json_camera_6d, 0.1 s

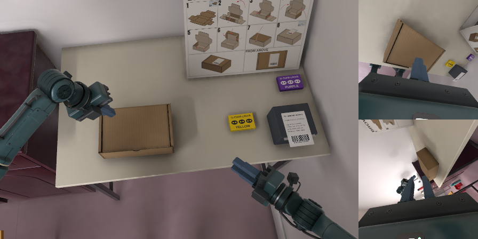R 160 127 794, -74 -50 45, 1 66 75, 22. L -200 -21 834, 37 27 89, 84 -50 -20, 0. Base. Camera 1709, -1 -38 -92
{"right": {"position": [0.160, 0.127, 0.794], "rotation": [0.675, -0.556, 0.485, 0.005, 0.661, 0.750], "gripper": 0.022}, "left": {"position": [-0.200, -0.021, 0.834], "rotation": [-0.392, -0.823, 0.412, 0.840, -0.502, -0.204], "gripper": 0.000}, "base": [0.000, 0.000, 0.000]}

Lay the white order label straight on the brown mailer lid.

{"right": {"position": [0.200, 0.112, 0.793], "rotation": [0.761, -0.497, 0.417, 0.005, 0.647, 0.762], "gripper": 0.026}, "left": {"position": [-0.200, -0.021, 0.834], "rotation": [-0.391, -0.823, 0.412, 0.840, -0.502, -0.204], "gripper": 0.000}, "base": [0.000, 0.000, 0.000]}
